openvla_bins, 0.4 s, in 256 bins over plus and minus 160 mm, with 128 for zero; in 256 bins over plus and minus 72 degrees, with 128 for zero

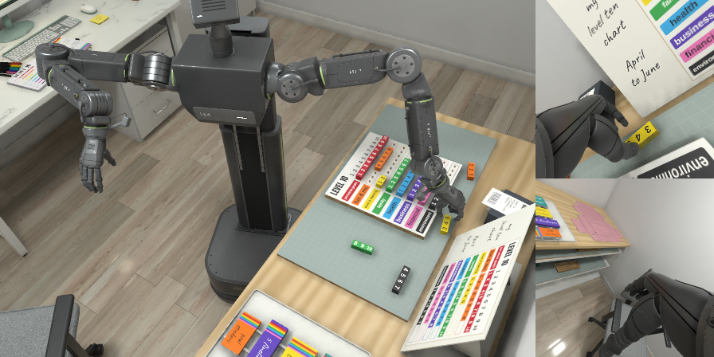R -448 -7 1359, 7 66 75, -21 74 -64, 81, tips 13 -10 103, 18 89 104, 3 90 105, -11 90 102, -24 88 86. L 544 115 1480, 8 67 74, -91 -26 33, 17, tips 13 -18 104, 13 -60 105, 5 -37 63, -8 -34 55, -18 -33 49. Base. Camera 2099, -8 -66 -75

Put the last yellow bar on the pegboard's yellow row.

128 128 128 128 128 128 255 128 128 128 128 128 128 128 128 128 128 128 128 128 128 128 129 138 139 128 128 128 57 128 128 128 128 128 128 128 128 128 128 128 128 128 128 128 128 128 128
